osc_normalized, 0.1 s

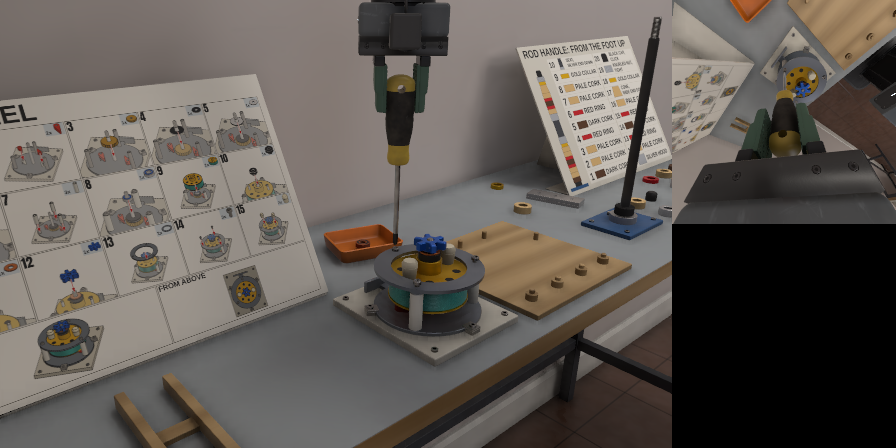R 515 255 1000, -3 4 -100, -69 -72 -1, 31. Base. Camera 57 778 1119, 68 -63 -36, -68 -73 -1

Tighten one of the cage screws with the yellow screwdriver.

[0.004, 0.011, 0.000, 0.000, 0.001, 0.354, 0.54, 0.000, 0.000, 0.000]
